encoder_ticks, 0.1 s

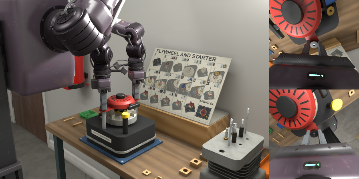R joints 130 -5 -133 122 -32 14 -120, 325 -4 200, 0 0 -100, -53 -85 0, 26. L joints 99 5 -112 77 -71 13 130, 512 -4 199, 0 0 -100, 52 85 0, 26. Torso joints 809. Base. Camera -332 -818 598, 68 66 -30, 70 -72 0
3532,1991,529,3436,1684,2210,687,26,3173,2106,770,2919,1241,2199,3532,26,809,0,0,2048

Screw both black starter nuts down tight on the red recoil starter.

3486,2025,562,3428,1618,2196,987,13,3207,2091,720,2932,1287,2238,3231,14,810,0,0,2048
